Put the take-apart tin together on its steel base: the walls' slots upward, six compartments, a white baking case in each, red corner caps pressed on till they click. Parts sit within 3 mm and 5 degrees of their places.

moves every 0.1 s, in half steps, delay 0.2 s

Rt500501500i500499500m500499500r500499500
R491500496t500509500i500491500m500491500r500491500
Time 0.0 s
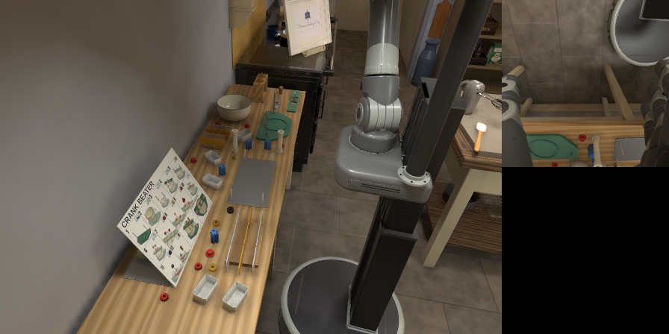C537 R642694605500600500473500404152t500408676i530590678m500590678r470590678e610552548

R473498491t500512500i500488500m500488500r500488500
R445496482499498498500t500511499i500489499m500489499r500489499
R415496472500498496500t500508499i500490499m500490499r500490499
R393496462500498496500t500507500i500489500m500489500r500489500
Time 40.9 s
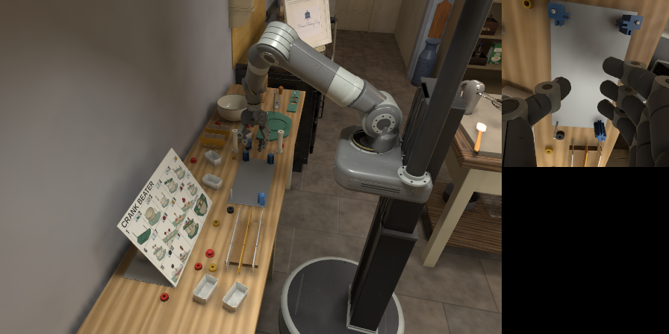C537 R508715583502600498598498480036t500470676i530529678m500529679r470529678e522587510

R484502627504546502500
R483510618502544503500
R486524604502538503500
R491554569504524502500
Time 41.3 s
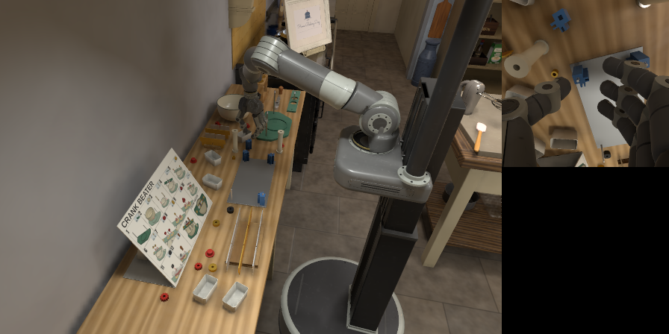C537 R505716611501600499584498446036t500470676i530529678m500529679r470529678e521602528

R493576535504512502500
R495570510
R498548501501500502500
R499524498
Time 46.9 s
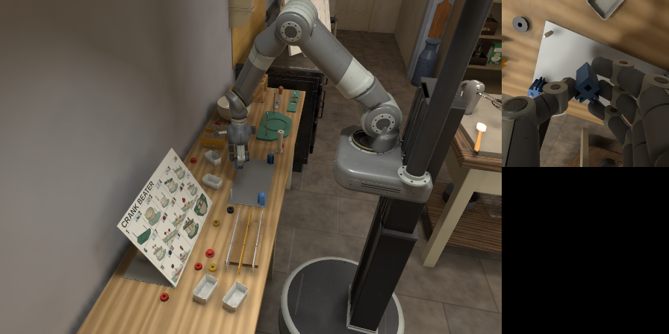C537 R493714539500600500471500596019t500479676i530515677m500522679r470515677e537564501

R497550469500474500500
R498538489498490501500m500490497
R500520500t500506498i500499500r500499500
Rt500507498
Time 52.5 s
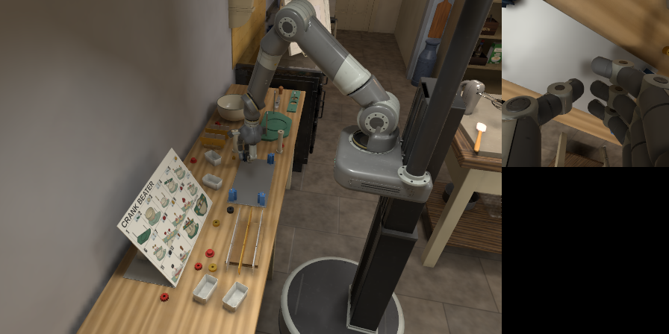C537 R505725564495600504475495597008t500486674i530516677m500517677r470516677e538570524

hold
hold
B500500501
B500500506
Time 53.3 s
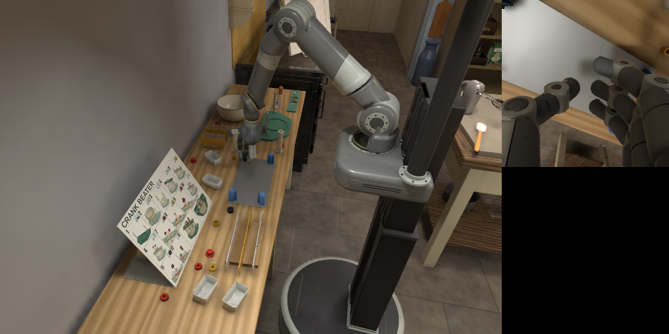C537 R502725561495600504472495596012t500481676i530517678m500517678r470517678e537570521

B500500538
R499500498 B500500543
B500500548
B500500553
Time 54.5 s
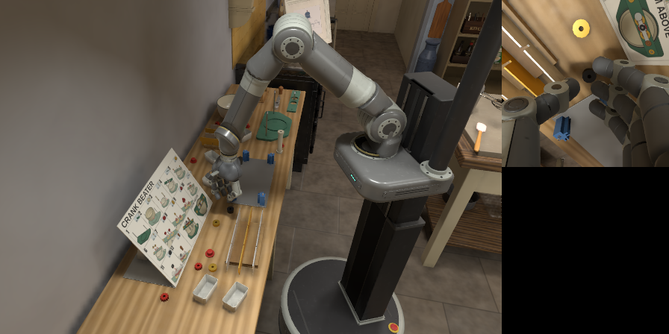C537 R482725492493600501428495569012t500481676i530517678m500517678r470517678e532570475

B500500582
B500500583
B500500583
B500500584
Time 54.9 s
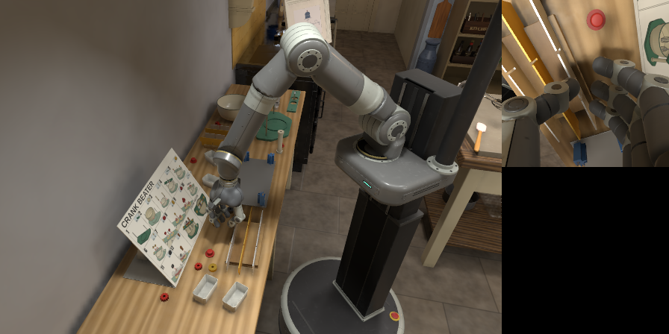C537 R486725458493600499413495549012t500481676i530517678m500517678r470517678e539570453

B500500583
B500500582
B500500579
B500500577
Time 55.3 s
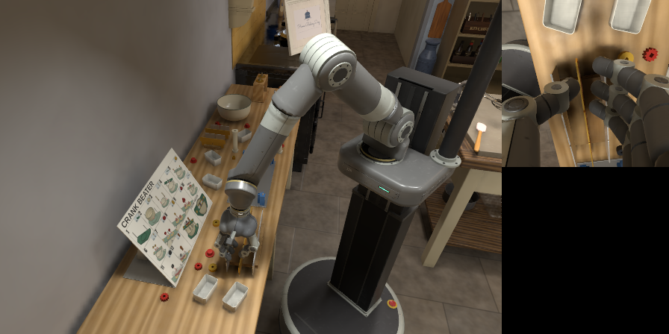C537 R498725424494600498403495526012t500481676i530517678m500517678r470517678e550570433

B500500575
B500500573
B500500569
B500500564
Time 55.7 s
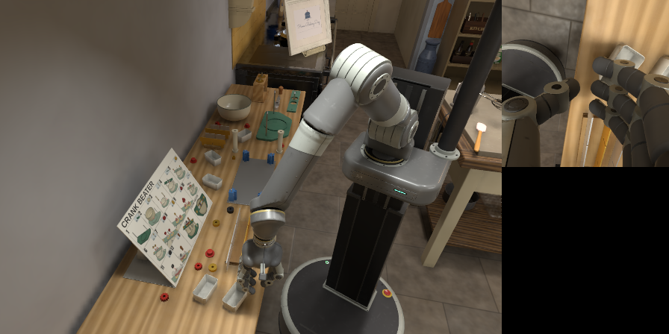C537 R517725398494600496400495503012t500481676i530517678m500517678r470517678e565570419

B500500560
B500500556
B500500551
B500500545
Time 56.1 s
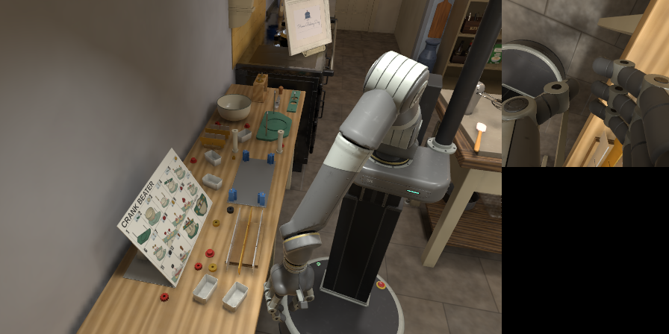C537 R536725380495600495401495484012t500481676i530517678m500517678r470517678e579570409

R498500501 B500500539
B500500534
B500500528
B500500522
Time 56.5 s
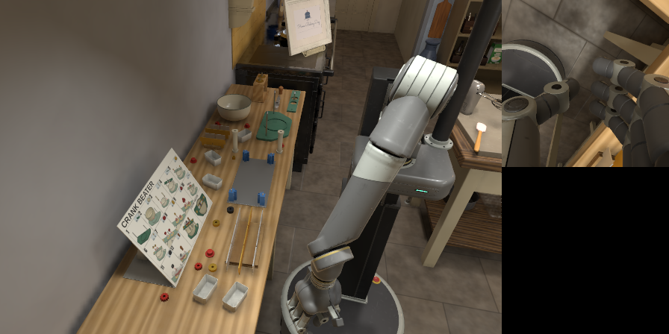C537 R550725370496600495404495472012t500481676i530517678m500517678r470517678e590570405

R498500501 B500500515
B500500509
B498500503
B490500500
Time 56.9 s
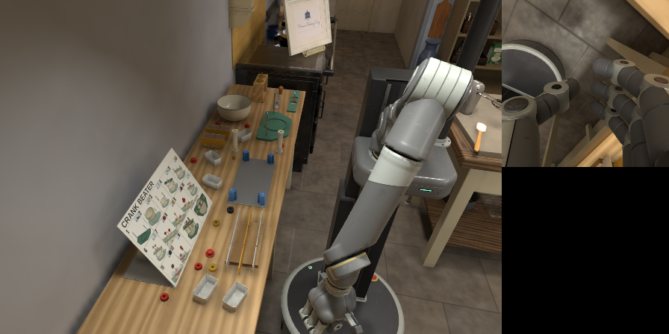C537 R556725367496600495406494467012t500481676i530517678m500517678r470517678e594570404

R498498501 B475500499
B461500500
B450500500
B445500500
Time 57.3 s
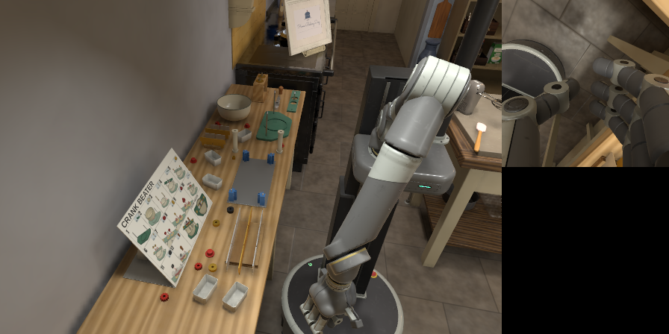C537 R557725376496600495406495467012t500481676i530517678m500517678r470517678e596570413

B444500500
B448500500
B456500500
B468500500
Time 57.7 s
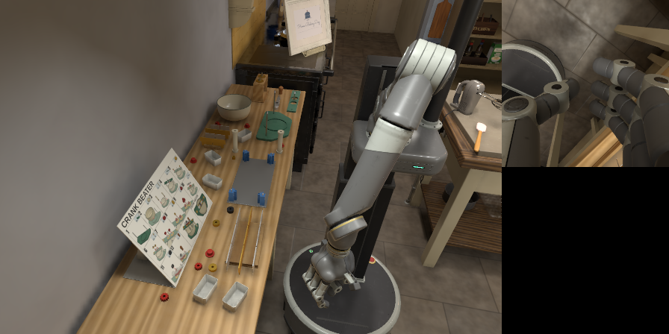C537 R562725400496600494406495467012t500481676i530517678m500517678r470517678e600570437

B482500500
B495500498
B501500492
B501500482
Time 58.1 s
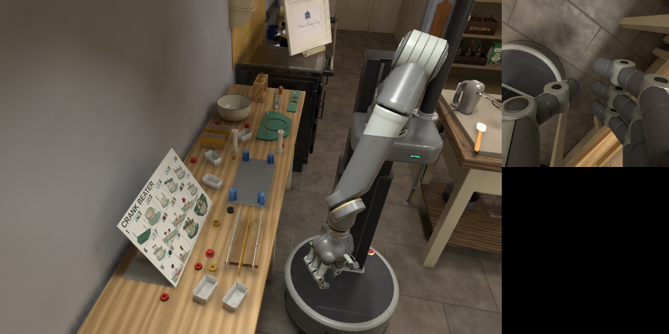C537 R563725410496600494406494467012t500481676i530517678m500517678r470517678e601570446

B500500472
B500500464
R498500501 B500500456
B500500448
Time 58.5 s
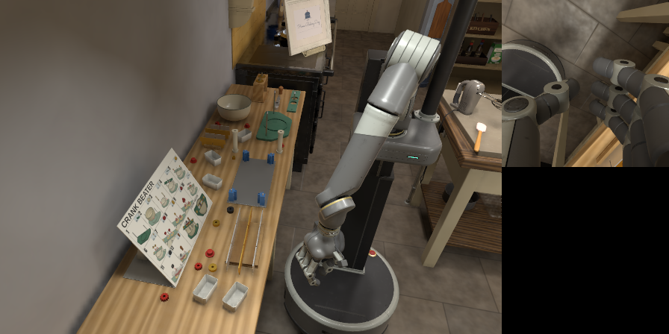C537 R554725415496600495404494474012t500481676i530517678m500517678r470517678e595570448

B500500441
B500500436
R498500501 B500500431
B500500426
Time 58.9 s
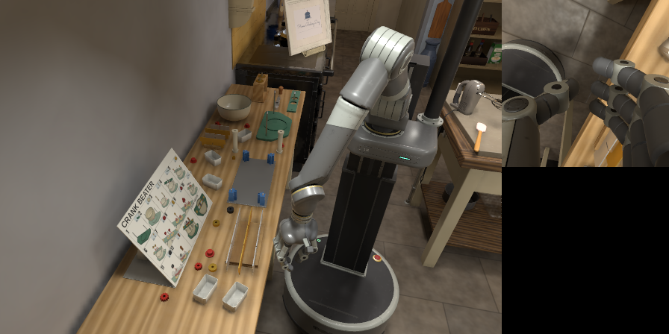C537 R534725430495600496401495492012t500481676i530517678m500517678r470517678e581570456

R498500501500502500500 B500500423
B500500421
B500500420
B500500420
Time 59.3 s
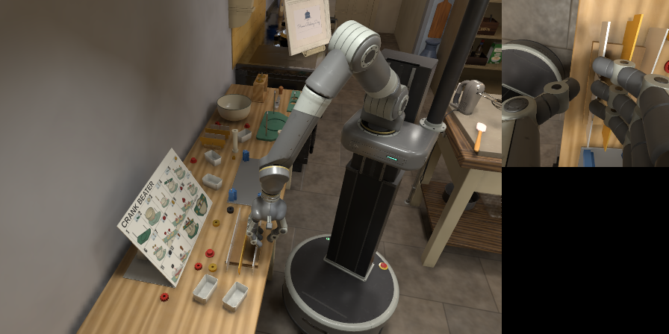C537 R513725455494600497401495516012t500481676i530517678m500517678r470517678e564570469

B500500422
B500500424
B500500427
B500500431
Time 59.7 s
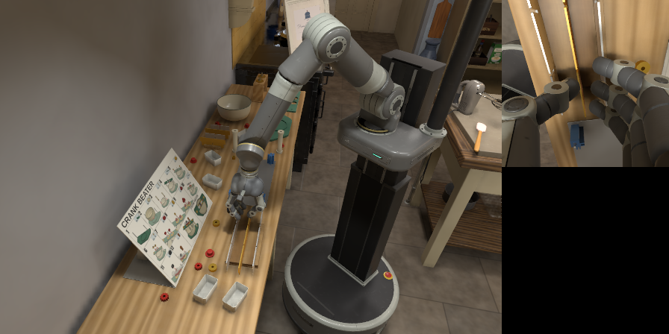C537 R498725485494600499408495539012t500481676i530517678m500517678r470517678e551570486

B500500437
R502500499 B500500444
B500500451
B500500458
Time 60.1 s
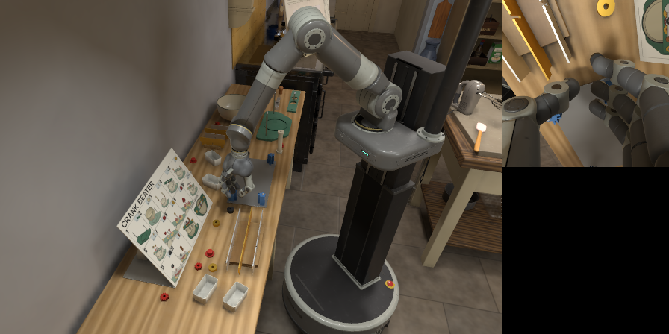C537 R491725511493600500418495556012t500481676i530517678m500517678r470517678e544570502

B500500466
B500500475
R501500497 B500500484
R500500496500498500500
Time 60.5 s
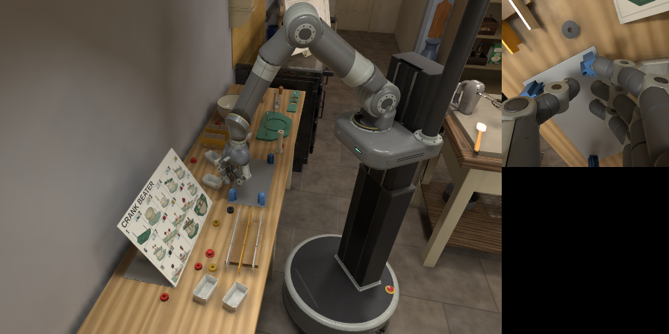C537 R490725526493600500424495565012t500481676i530517678m500517678r470517678e541570512

hold
hold
hold
R500502484500496500500
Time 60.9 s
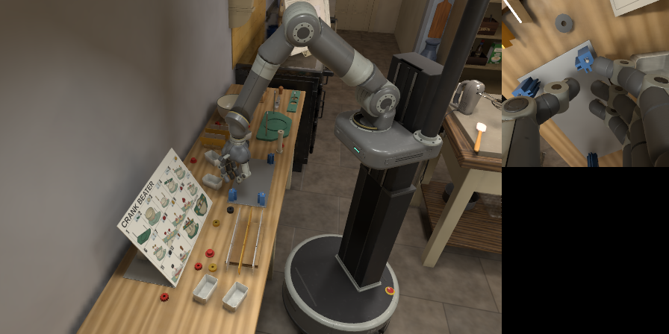C537 R490725527493600500424495565012t500481676i530517678m500517678r470517678e541570512

R500504462500490500500
R501508429503482501500
R501512401503474501500
R501514382503468501500
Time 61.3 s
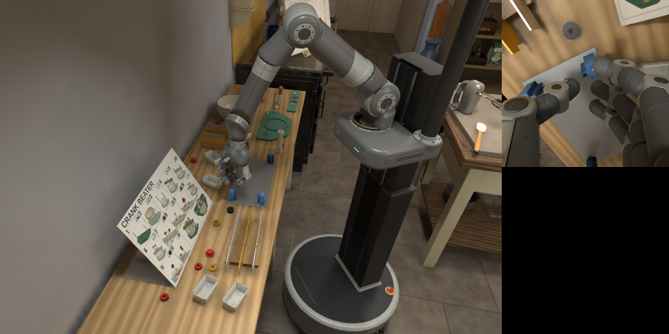C537 R490726519493600500420494559012t500481676i530517678m500517678r470517678e541570508

R502516377503468501500
R501518375503468501500
R499516376504466502500
R501514382504468502500
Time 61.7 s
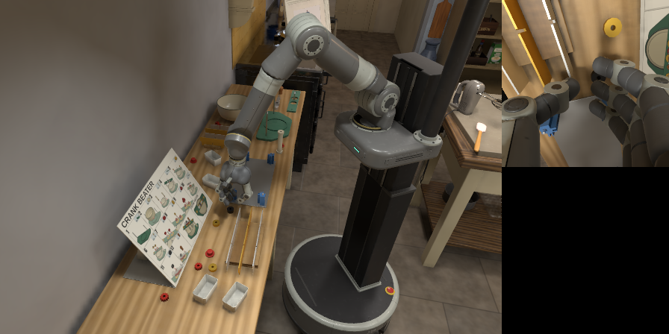C537 R490730492493600501408493538012t500481676i530517678m500517678r470517678e544575491

R501512394501472502500
R501510422500480500500
R501506452500486500500
R501502478
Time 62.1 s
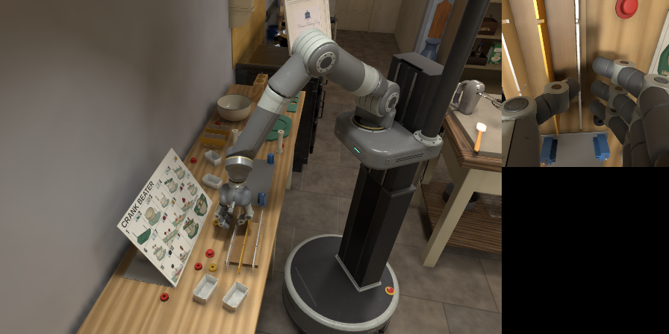C537 R490732469492600502402492518012t500481676i530517678m500517678r470517678e548580478

hold
hold
hold
R500500500
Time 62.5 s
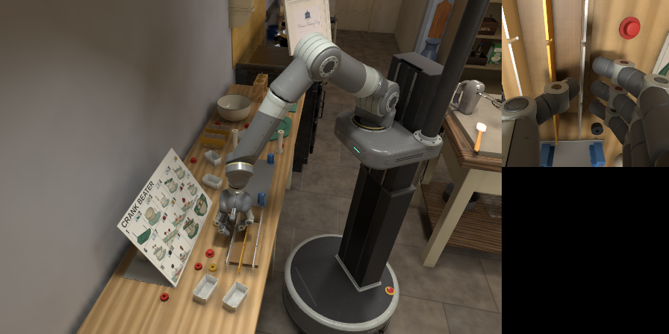C537 R490733466492600501401491514012t500481676i530517678m500517678r470517678e548581477

hold
R500504500
R498514501
R498524501
R500532500
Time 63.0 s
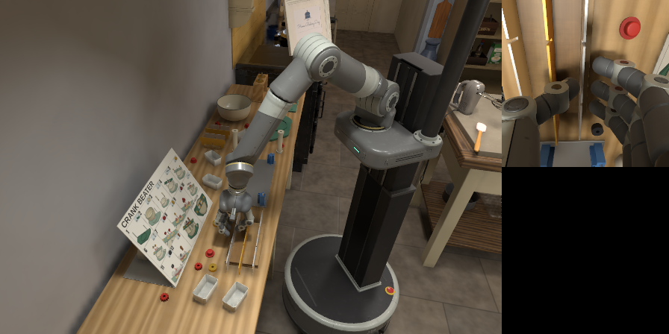C537 R490734466492600501401491514012t500481676i530517678m500517678r470517678e548582477

R500532500
R500526500
R500516500
R501506502
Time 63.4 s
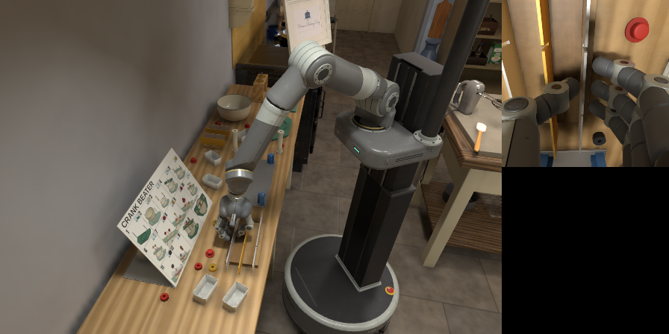C537 R490741466492600501401492514012t500481676i530517678m500517678r470517678e545586476

hold
hold
R500500500t500504500i500495500m500496500r500495500
hold
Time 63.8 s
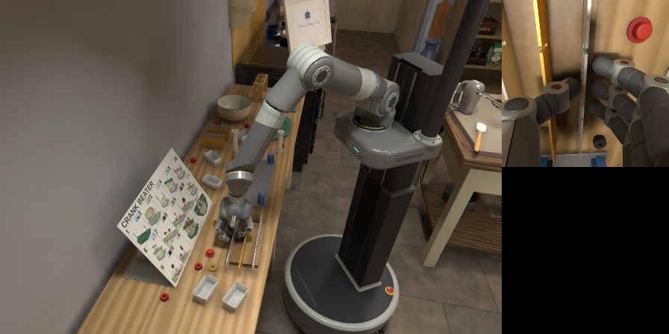C537 R490741466492600501401491514012t500481676i530517678m500517678r470517678e544587476

Rt500504500i500495500m500495500r500495500
Rt500504500i500495500m500495500r500495500
Rt500504500i500495500m500495500r500495500
Rt500504500i500495500m500495500r500495500
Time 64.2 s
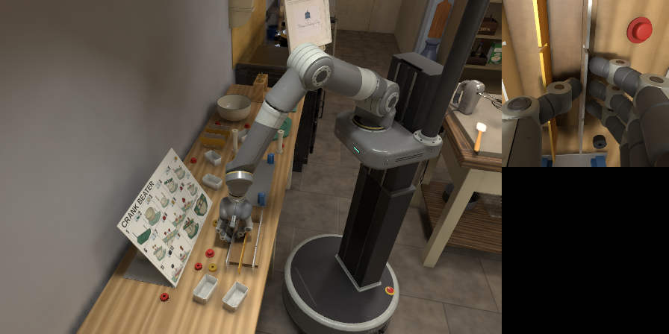C537 R490742466492600501401491514004t500485676i530512678m500512678r470512678e544587476

Rt500503499i500498499m500499499r500498499
Rt500511495i500495497m500496498r500495497
Rt500519490i500491495m500492496r500491495
Rt500521489i500489495m500490496r500489495
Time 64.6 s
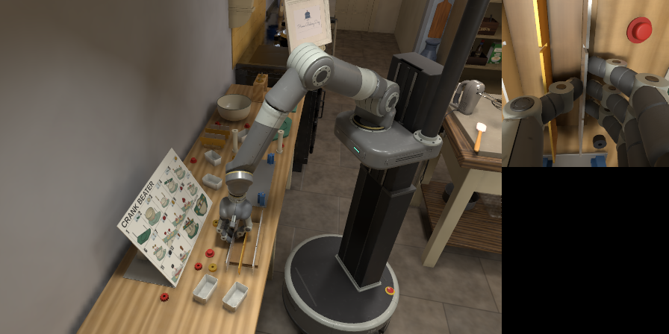C537 R490742466492600501401491514000t500487676i530509678m500510678r470509678e544587476

Ri500489495m500489495r500489495
Rt500520490m500490496
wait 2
R500486500
R500472500
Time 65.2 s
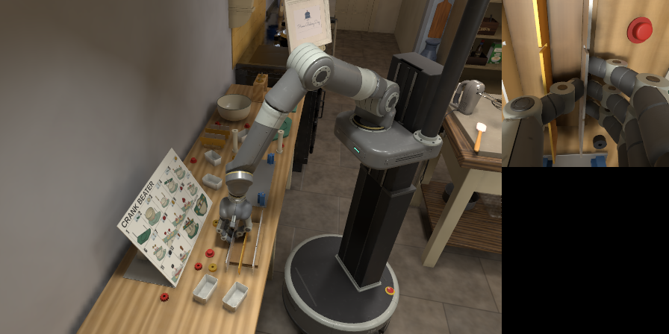C537 R490742466492600501401491514000t500488675i530509677m500509677r470509677e544587476

R500454500
R499440503
R499430514500502500500
R501430532
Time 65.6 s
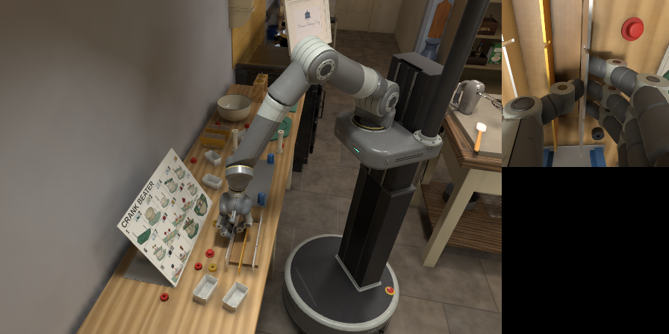C537 R490732467491600501401491514000t500488675i530509677m500509677r470509677e548580477

R501450570
R498478604
R497494621500502500500
R500498622
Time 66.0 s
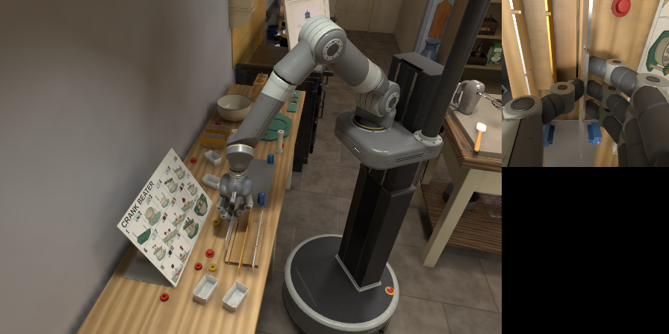C537 R490722481491600501402491515000t500488675i530509677m500509677r470509677e550570487

R501500621501502502500
R499500625
R499500625
R501500624500502500500
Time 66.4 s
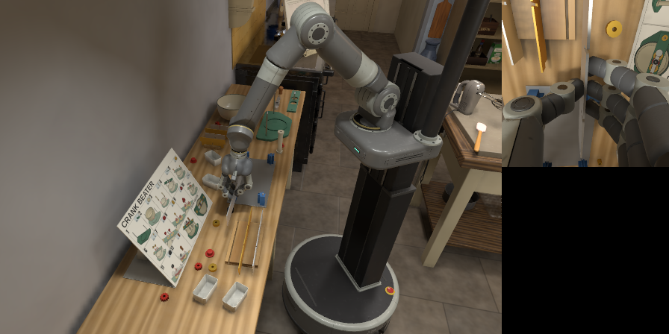C537 R490722508490599501402490517000t500488675i530509677m500509677r470509677e545567505

R499500618
R499504606
R500512573
R501516539503502501500
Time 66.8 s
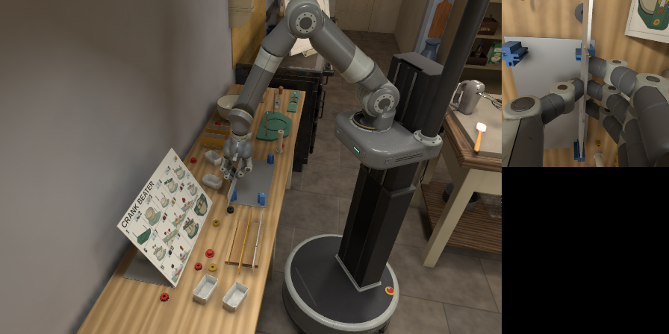C537 R490722534490599501402490517000t500488675i530509677m500509677r470509677e543566524

R499510514503502501500
hold
R500500500
hold
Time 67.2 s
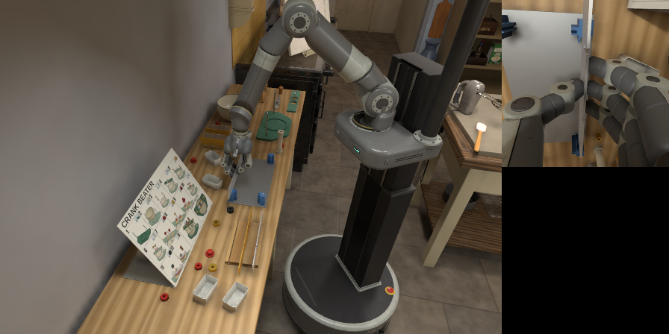C537 R490725539490599502402489518000t500488675i530509677m500509677r470509677e541568527

hold
hold
R503498517
R507498538
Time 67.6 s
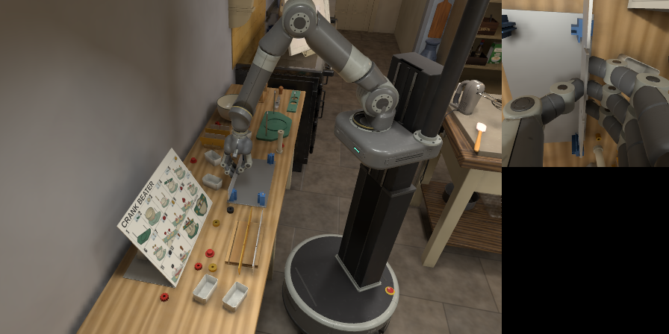C537 R490725539490599502402489518000t500488675i530509677m500509677r470509677e541568527

R512498558501500502500
R514500569
R514500569
R512502563503500501500
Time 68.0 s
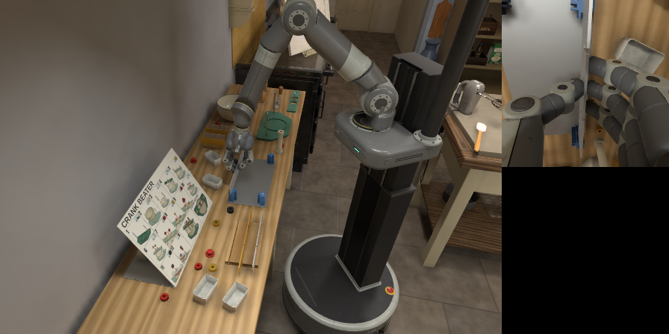C537 R492725551489599503402489518000t500488675i530509677m500509677r470509677e542568535

R508510540
R504516514
R501512502
R501504502
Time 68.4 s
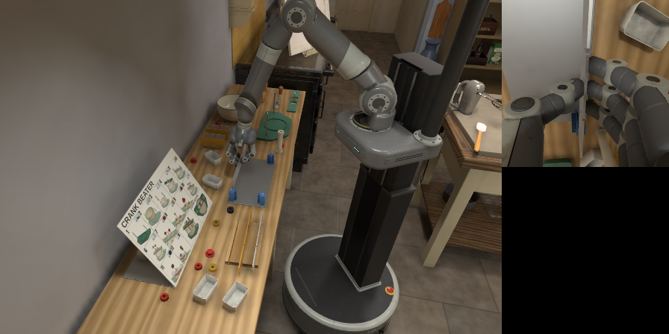C537 R494727560489599504402488518000t500488675i530509677m500509677r470509677e542569541

hold
R500498500
hold
R500500500
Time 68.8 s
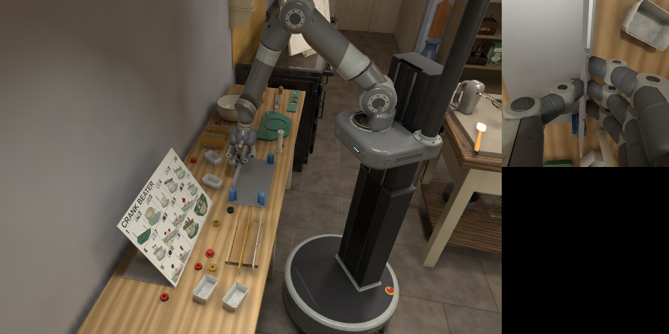C537 R494727560489599504402488518000t500488675i530509677m500509677r470509677e541569541

hold
R500504500
R500506500
R500506500
R500504500
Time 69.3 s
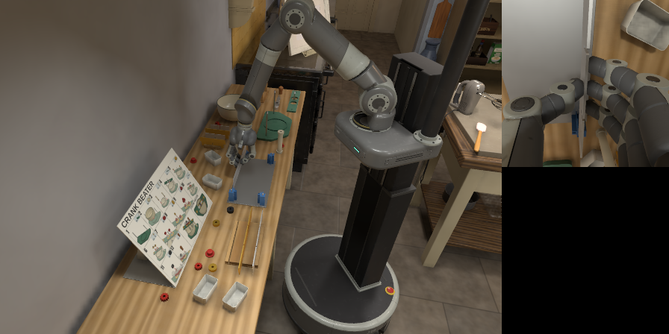C537 R494728560489599504402488518000t500488675i530509677m500509677r470509677e541570541

R498502497
hold
R499502498
R500504500497500499500
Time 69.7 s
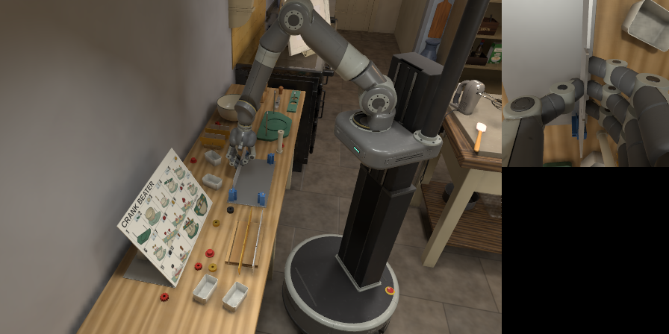C537 R494729560489599504402488518000t500488675i530509677m500509677r470509677e540571541

R501504502496500500500
R500504500
R502506499498500501500
R502508499
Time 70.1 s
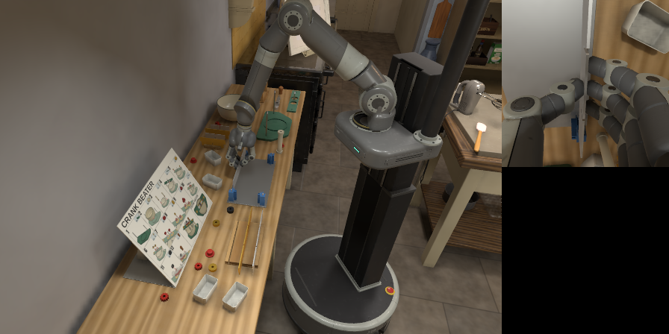C537 R494730560489599502402488518000t500488675i530509677m500509677r470509677e540571544

R502506499
hold
hold
R500510500
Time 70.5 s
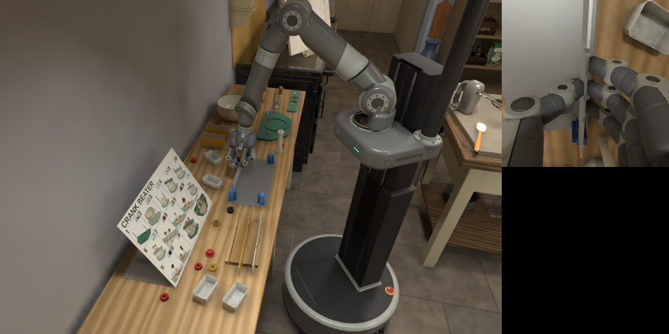C537 R494731560488599502402488518000t500488675i530509677m500509677r470509677e540572545

R500524500
R500532500
R500534500
R500532500
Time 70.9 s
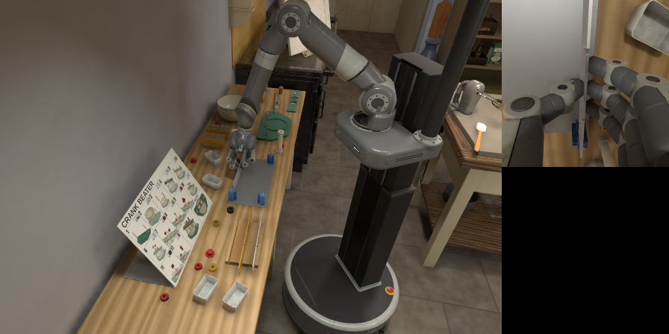C537 R494735560488599502402488518000t500488675i530509677m500509677r470509677e538576546

R501528502t500515493i500492497m500492497r500492497
R501514502t500505498i500497499m500497499r500497499
R500504500t500499500i500501500m500501500r500501500
Rt500498500i500502500m500502500r500502500
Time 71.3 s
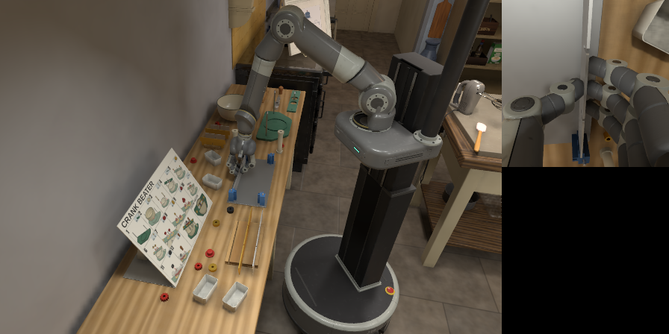C537 R494741560488599502402488518000t500488675i530509677m500509677r470509677e535580548

Rt500497500i500503500m500503500r500503500
Rt500496500i500504500m500504500r500504500
Rt500496500
Rt500498500i500504500m500504500r500504500
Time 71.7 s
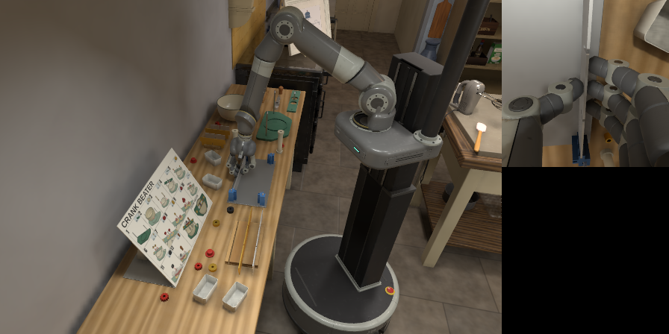C537 R494742560488599502402488518003t500485675i530511678m500511678r470511678e535580548

Rt500498500i500503500m500503500r500503500
Ri500503500r500503500
Rm500502500
hold
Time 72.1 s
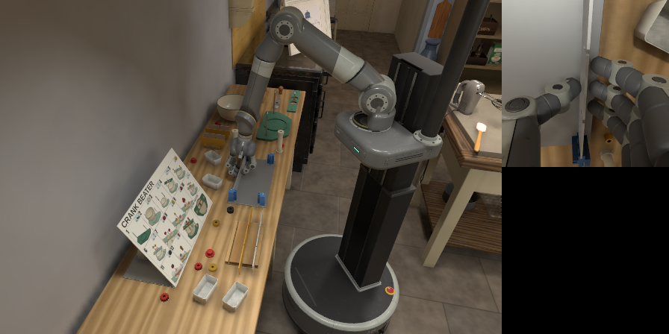C537 R494742560488599502402488518010t500482675i530515678m500515678r470515678e535580548

hold
R500484500
R499468503
R496452512500506500500
R490440525499516498500
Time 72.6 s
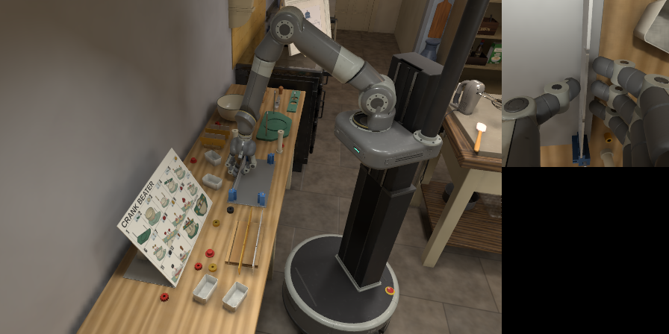C537 R494739560488599502402488518012t500482675i530517678m500517678r470517678e536577547

R476432550499530498500
R467432572499544498500
R461440589499554498500
R456452597501558497500
